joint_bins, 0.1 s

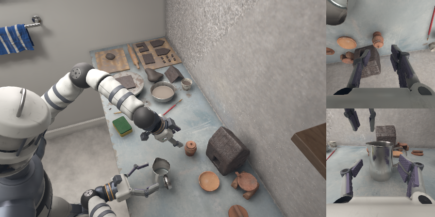R joints 111 16 59 131 -14 105 113, 456 -2 67, 97 22 -6, 22 -98 1, 91. L joints 152 13 59 81 -83 -69 65, 581 93 155, 53 14 -84, -6 99 12, 54. Torso joints 368. Camera 424 -389 907, 14 64 -75, 98 -21 0

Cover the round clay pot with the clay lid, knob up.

128 128 128 128 128 128 128 193 128 128 128 128 128 128 128 114 128
